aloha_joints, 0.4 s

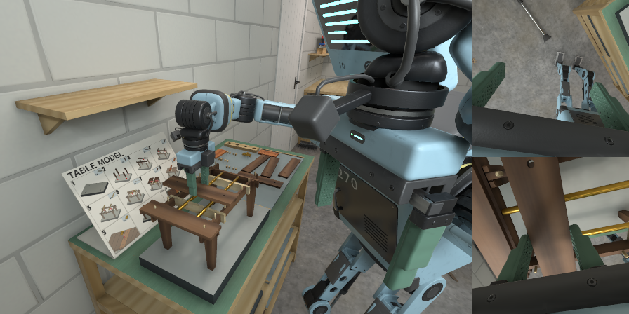R joints 115 23 -85 80 -84 100 98, 536 -110 247, -1 0 -100, -64 -77 1, 49. L joints 150 55 -95 98 120 -115 49, 400 318 440, 0 0 -100, 0 -100 0, 110. Torso joints 470. Base. Camera 573 490 621, -21 -88 -43, -97 22 1
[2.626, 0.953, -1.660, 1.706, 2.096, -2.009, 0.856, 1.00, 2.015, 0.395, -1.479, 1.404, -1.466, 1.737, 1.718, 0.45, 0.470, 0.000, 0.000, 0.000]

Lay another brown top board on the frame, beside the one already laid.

[2.625, 0.954, -1.659, 1.707, 2.096, -2.008, 0.857, 1.00, 2.000, 0.260, -1.495, 1.212, -1.501, 1.709, 1.647, 0.35, 0.470, 0.000, 0.000, 0.000]
